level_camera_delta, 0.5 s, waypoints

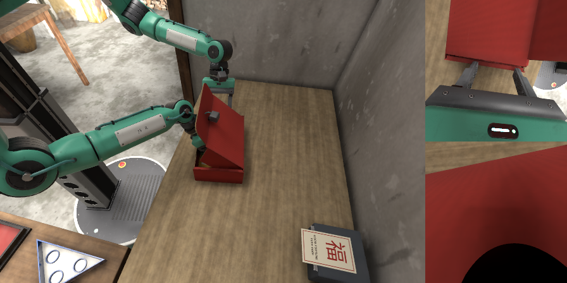R 13 599 455, 62 78 -5, -9 0 -100, 90. L 3 549 587, -4 91 -41, -100 0 9, 70. Base. Camera 633, -3 78 63, 100 3 0

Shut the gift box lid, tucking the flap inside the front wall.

R523502497500500497500 L500511500502499500499 B500500500
